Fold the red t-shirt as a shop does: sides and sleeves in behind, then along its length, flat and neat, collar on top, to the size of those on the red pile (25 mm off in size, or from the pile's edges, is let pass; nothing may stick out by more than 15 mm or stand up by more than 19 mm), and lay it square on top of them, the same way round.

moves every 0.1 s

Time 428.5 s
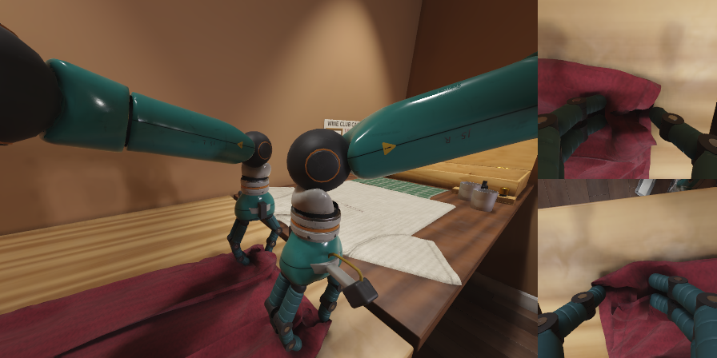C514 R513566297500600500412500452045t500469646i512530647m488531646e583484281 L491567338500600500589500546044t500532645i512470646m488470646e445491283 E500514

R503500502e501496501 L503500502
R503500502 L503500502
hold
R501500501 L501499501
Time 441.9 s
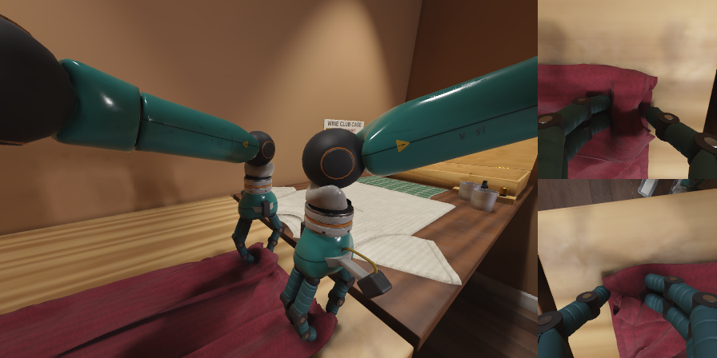C514 R518566300500600500412500452035t500473646i512526647m488526647e586482280 L493566340500600500589500546036t500527645i512474647m488474647e448491283 E500514

R508500504 L508501505
R509500505 L509500505
R508501505 L509500504
R507501504 L508500504
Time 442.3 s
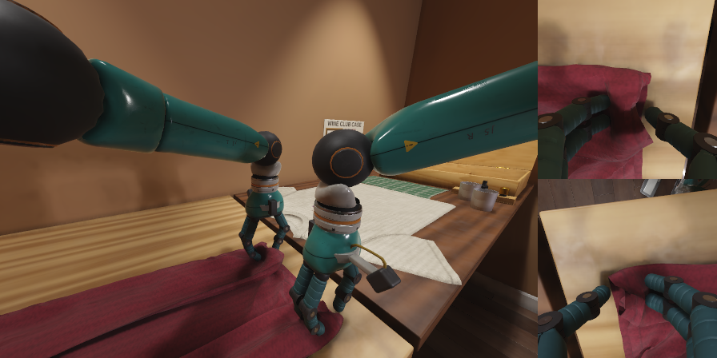C514 R521566302500600500412500452036t500473646i512526647m488526647e588482279 L497566342500600500589500546036t500527645i512474647m488474647e456492282 E500514

R507500504m500499499 L507501504
R506500503 L506501503
R505500502 L504501502
Rm500499500 L502500501
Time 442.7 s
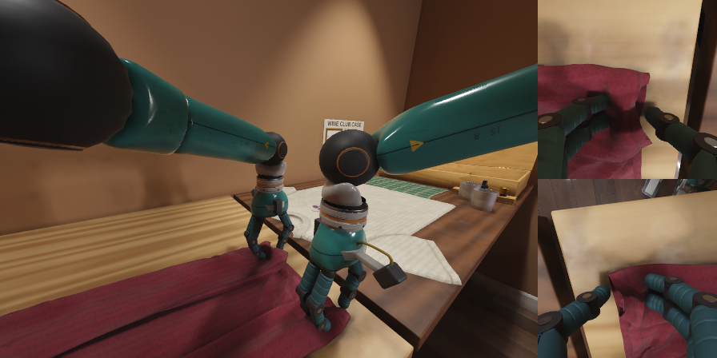C514 R524566303500600500412500452035t500473646i512526647m488526646e590482279 L499566343500600500589500546036t500527645i512474647m488474647e463492280 E500514

hold
Rm500498500 Lm500501500
hold
R500500501
hold
R500497500 L500497500
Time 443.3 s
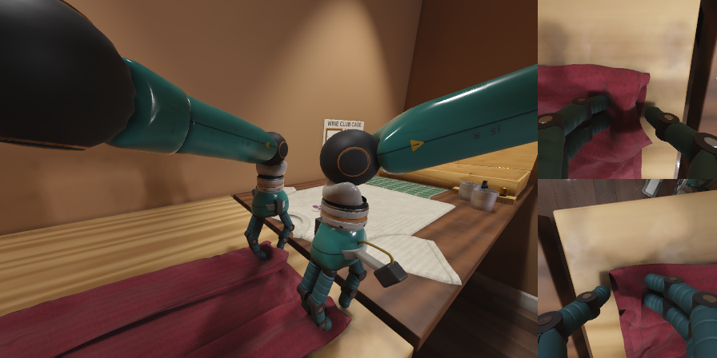C514 R524566303500600500412500452035t500473646i512526647m488525646e590482279 L499566343500600500589500546035t500527645i512474647m488474647e463492280 E500514

R500492500 L500492501499500501500
R500486500499500502500m500499500 L500486501499500502500
R499483500498500503500m500501500 L500483499499500503500
R496483499498500504500 L496482498498499504500
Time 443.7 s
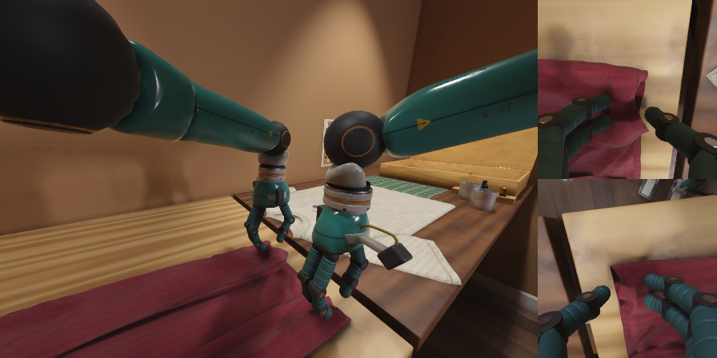C514 R524560303497600498412496452035t500473646i512526647m488525646e592479278 L499560343497600498588504546035t500527645i512475647m488475647e464489280 E500514

R491484498497500505500 L494483495497499505500
R489487497497500505500 L493488494497499505500
R489491498498500504500 L492491495498499505500
R492495499499500503500 L494495496
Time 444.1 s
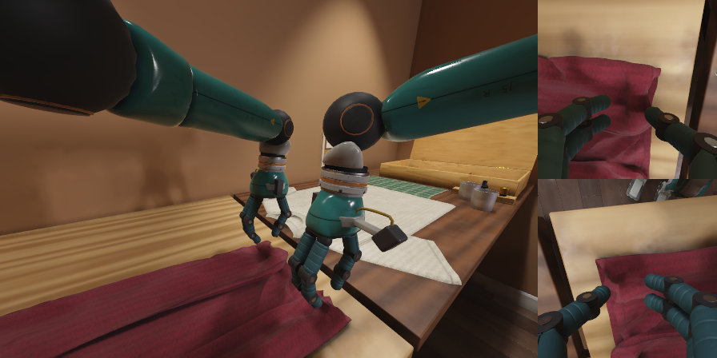C514 R519555302490599495413489452035t500473646i512526647m488526646e592478278 L496555341490599495587512548035t500527645i512475647m488475647e464486281 E500514

R496498499 L497498498499500501500
hold
hold
L501500500
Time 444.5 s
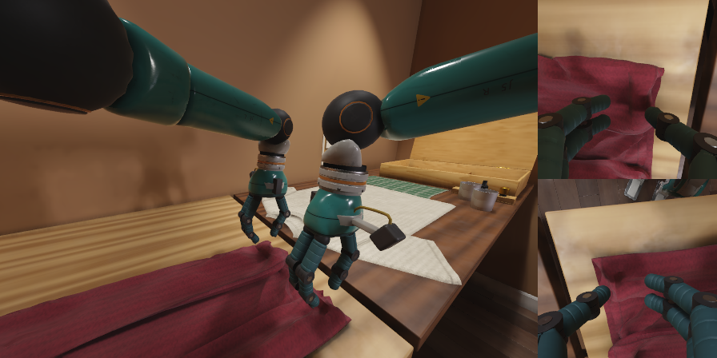C514 R518555302490599495413488452035t500473646i512526647m488526646e592478278 L496555340489599494587512548035t500527645i512475647m488475647e463485281 E500514

hold
hold
R499500499 L499500499 B501499500
R497500498 L497500498 B502497501
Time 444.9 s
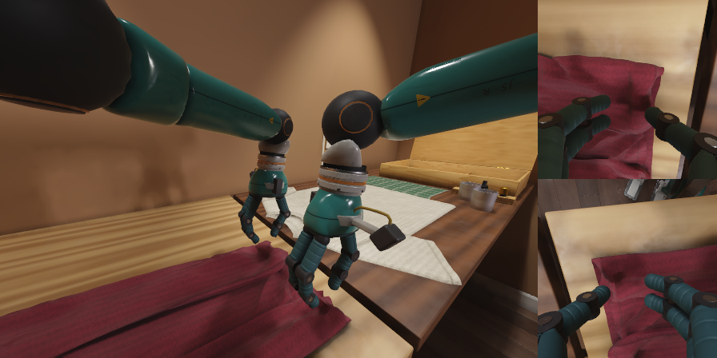C514 R518555302490599495413488452035t500473646i512526647m488526646e592478278 L495555340489599494587512547035t500527645i512475647m488475647e462485281 E500514

R496501497 L496501497 B503495501
R494501495 L494500496 B505493501
R493500494 L493500494 B506492501
R491500493 L492500494 B507491501
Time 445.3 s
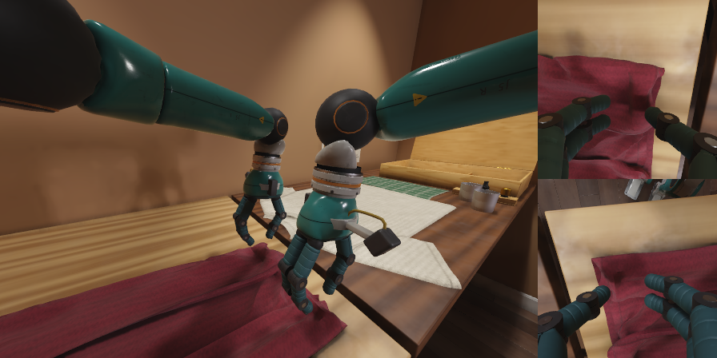C514 R515555299490599495413488452035t500473646i512526647m488526646e590478278 L493555338489599494587512547035t500527645i512475647m488475647e454485283 E500514

R490500492 L491500492 B508489501
R490500492 L490499492 B509488502
R490500492 L490500492500501500500 B509488502
R489500491499501500500 L489500491 B509488501
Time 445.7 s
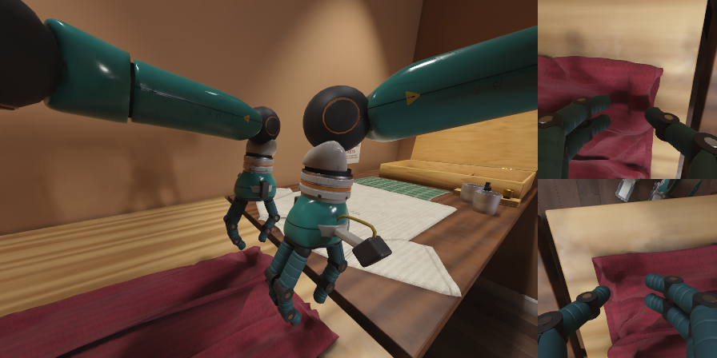C514 R511555295490599494413488453035t500473646i512526647m488526646e587479279 L488555334489599494588512547035t500527645i512475647m488475647e444484284 E500514

R488500490 L488500491 B509488501
R489500491 L489500492 B509488502
R490500492 L491500492 B508489502
R491500493 L491500492 B508490501
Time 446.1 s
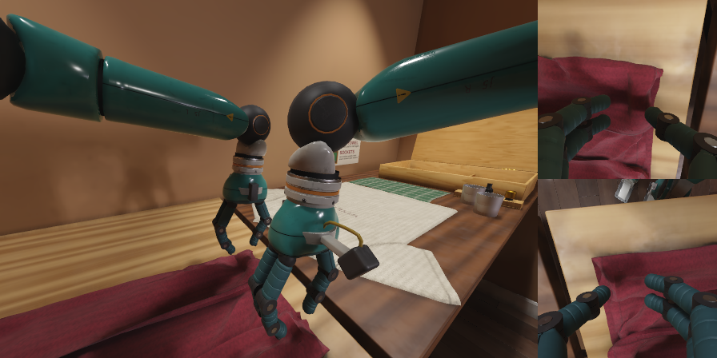C514 R506555292490599494412488453035t500473646i512526647m488526646e584479280 L484555330489599494588512547035t500527645i512475647m488475647e436484284 E500514

R491500493e493497502 L492500493 B507491501
R492500494 L493500495 B506492501
R494500495 L495499496 B504494501
R496500496 L496500496 B503495501
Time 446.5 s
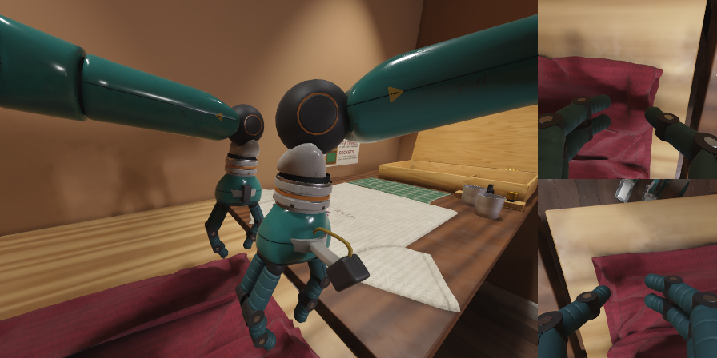C514 R503555289490599494412488453035t500473646i512526647m488526646e581479281 L481555328489599494588512547035t500527645i512475647m488475647e432483284 E500514

hold
L499500499
hold
hold
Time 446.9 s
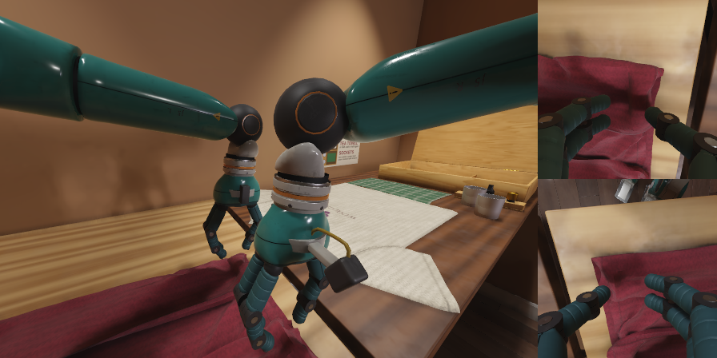C514 R503555289490599494412488453035t500473646i512526647m488526646e581479282 L481555328489599494588512547035t500527645i512475647m488475647e431483284 E500514

hold
hold
R503503502 L502503502
R506505503 L504506504
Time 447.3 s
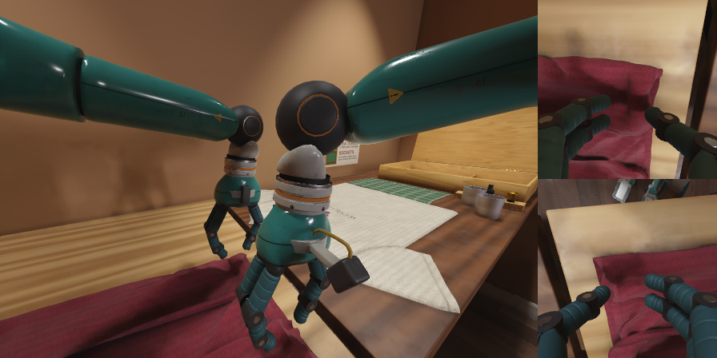C514 R504556290490599494412488453035t500473646i512526647m488526646e582479282 L481556328489599494588512547035t500527645i512475647m488475647e432483284 E500514

R508508505500500501500 L507509505
R509511505 L507511505
R508514504500501501500 L506515504
R506516504 L504518504500501501500
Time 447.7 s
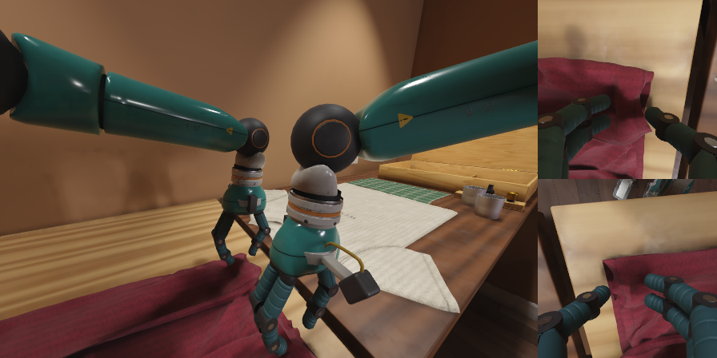C514 R507561291488599494412487454035t500473646i512526647m488526646e585482281 L484561330489599494588513547035t500527645i512475647m488475647e437487284 E500514

R503517502 L502517502
R501516500 L501515501
R499513500 L500513500
R500510500 L500510499
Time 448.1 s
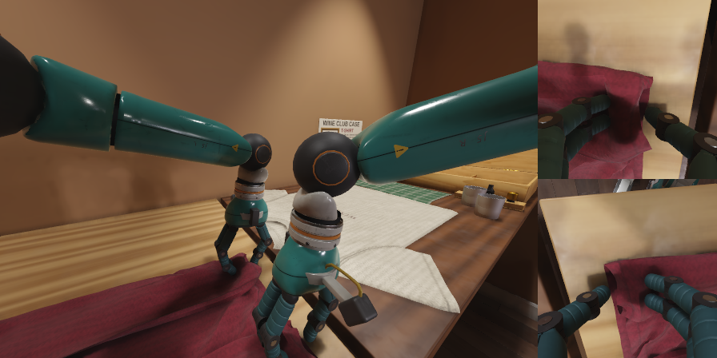C514 R507567292488599494412486454035t500474646i512526647m488526646e584486280 L484568330488599494588513546035t500527645i512475647m488475647e440490283 E500514

R500506500 L500506500
hold
Rt500499500
Lt500501501
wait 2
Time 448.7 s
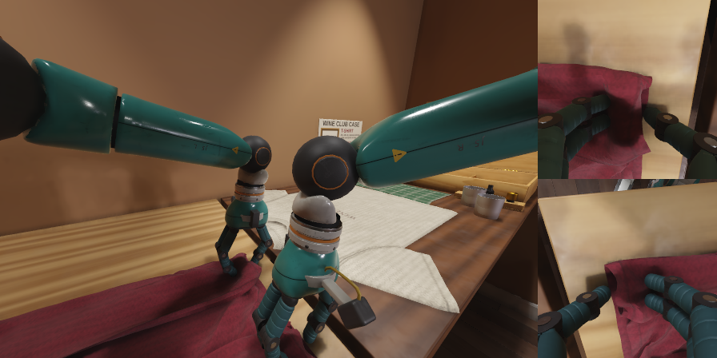C514 R507568292488599494412487454035t500474645i512526647m488526646e584486280 L485568331489599494588512546034t500525645i512474647m488475647e440491283 E500514

R499502499t500504500i500495500m500495500 L498502499t500497501i500505500m500505500
R498502499499500501500 L497502498
R497502498i500495500 L496502498t500496500i500505500m500505500
R498501498499500502500t500504500i500495500m500495500 L496502498499500502500t500495500i500506500m500505500
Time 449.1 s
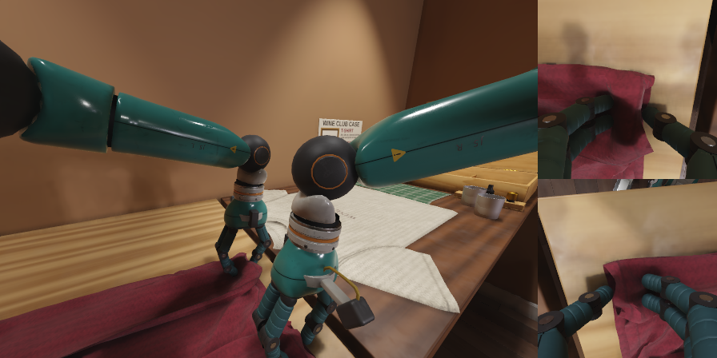C514 R507568292488599494412486454028t500477645i512522647m488522646e584486280 L484568330489599495588512546028t500524645i512478647m488479647e439491283 E500514

R498501498499499502500t500504501i500495500m500495500 L496502499498499503500t500495500i500506500m500505500
R498501499498499502500i500495500m500495500 L497502499498499503500i500506500m500505500
R498501499498500503500t500504500i500495500m500495500 L497502498498500503500t500496500i500506500m500505500
R498502499498500503500t500505500i500495500m500495500 L497502498498500503500t500496500i500506500m500505500
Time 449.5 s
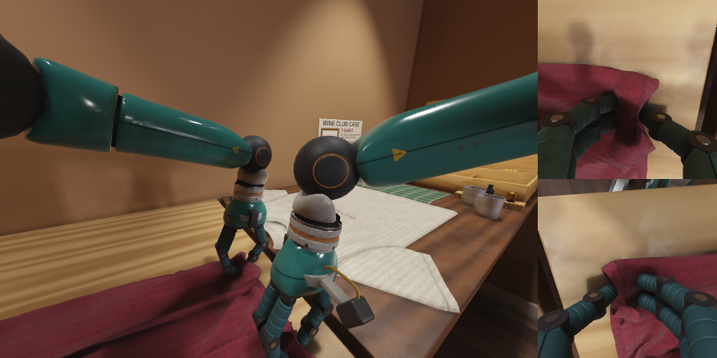C514 R506567291484598492413482454020t500481646i512518647m488517647e585487280 L483568330486599492587516546018t500519645i512484647m488484647e441491283 E500514

R498502498498500503500t500505500i500495500m500495500 L497502499498500504500t500496500i500506499m500505500
R498502499498500504500t500504500i500494500m500495500 L497502499498500504500t500496501i500507500m500505500
R499501499498500505500t500504500i500494500m500495500 L497502498498500504500t500496501i500506500m500506500
R499501499498500505500t500504500i500494500m500495500 L498502498498500505500t500496501i500506500m500506500
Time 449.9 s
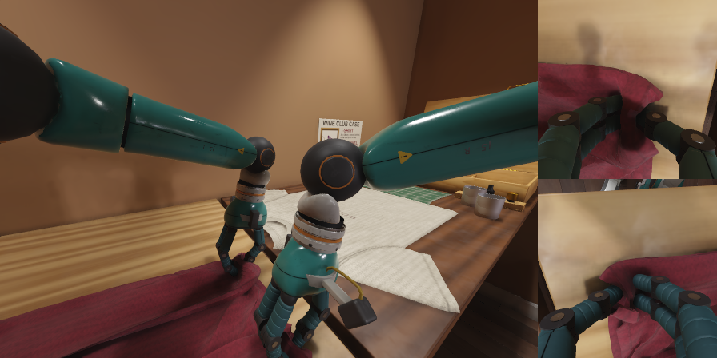C514 R505567291479597489414476455010t500486645i512513647m488512647e587489279 L482568329481598490586522546008t500514645i512489648m488489647e444491283 E500514

R498502499497500505500t500504500i500494499m500494499 L497502499497500506500t500495500i500507499m500506500
R499502499497500505500t500505500i500493499m500494499 L498503499496500506500t500494500i500508499m500506500
Ri500493499m500494500 L498503499497500504500t500494499m500507499
Rt500505500m500495500 Lt500499500i500504499m500508499
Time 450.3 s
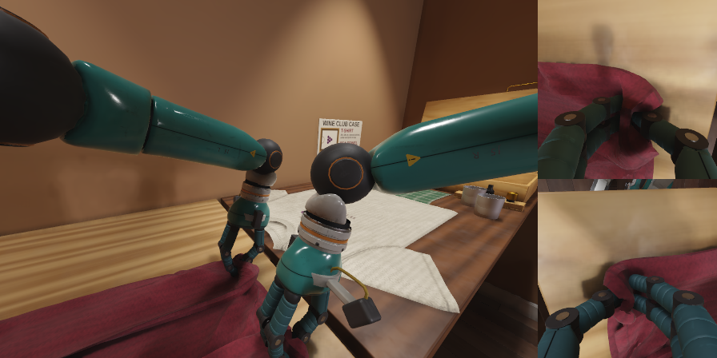C514 R504567290473595486416469455002t500489646i512509647m488508647e589491278 L481567329474596486585529545002t500511646i512492649m488492648e450491282 E500514

Rt500500499i500493499m500494500 Lt500492497i500509496m500508497
Rt500500499i500497499m500492499 L498503499500500501500t500482491i500517491m500515492
Rt500508497i500493497m500493497 Lt500473484i500524487m500522487
R500502500t500519492i500486493m500487493 L499503499t500471483i500525486m500523486
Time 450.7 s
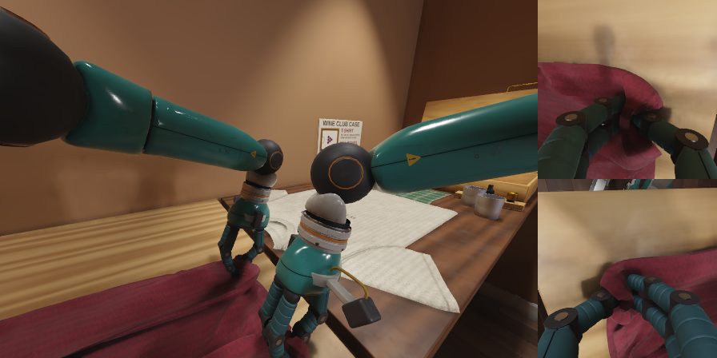C514 R504567290472595486416469455001t500488646i512507647m488505648e589491278 L481568329474595487584530545000t500510646i512494647m488495647e450491283 E500514

Rt500528485i500479489m500480488 Li500524487m500523487
Rt500528483i500478488m500478487
Rt500527484
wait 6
R501499500 L499499500
